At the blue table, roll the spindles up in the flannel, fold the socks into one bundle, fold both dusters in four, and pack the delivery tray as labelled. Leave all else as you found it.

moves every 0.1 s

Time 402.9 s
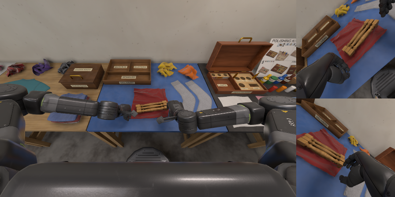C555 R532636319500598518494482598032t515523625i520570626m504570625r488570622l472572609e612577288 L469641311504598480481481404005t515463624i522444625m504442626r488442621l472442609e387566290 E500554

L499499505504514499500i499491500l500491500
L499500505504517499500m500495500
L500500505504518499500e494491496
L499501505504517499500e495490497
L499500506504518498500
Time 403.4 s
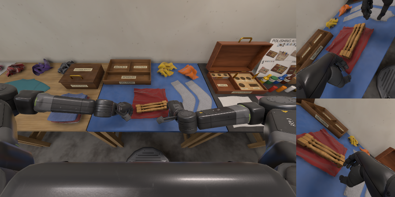C555 R532636319500598518494482598032t515523625i520570626m504570625r488570622l472572609e612577288 L469642314500599487453489413021t515471624i521436625m504435625r488435621l472433609e384563288 E500554

L499500505503518498500
L499501504504518499500
L500501504504518499500
L500501504504518498500
L500501504504518498500
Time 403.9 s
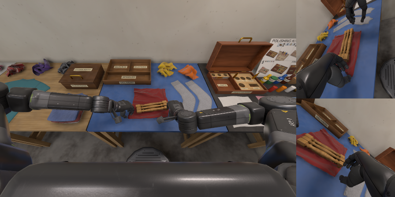C555 R532636319500598518494482598032t515523625i520570626m504570625r488570622l472572609e612577288 L469643316499600493428495431021t515471624i521436625m504435625r488435621l472433609e382558287 E500554

L499504505503517499500
L500506507503517500500
L500508506503515500500e509492510
L501508504502513499500e507499507
L501507503501510499500e506500506
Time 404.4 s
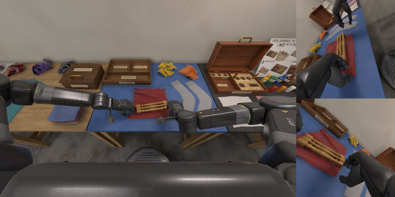C555 R532636319500598518494482598032t515523625i520570626m504570625r488570622l472572609e612577288 L468646320500600499410499457021t515471624i521436625m504435625r488435621l472433609e385553291 E500554

L501504502501507500500e506498506
L500502501e504497504
L500500500501501500500
L500499499
hold
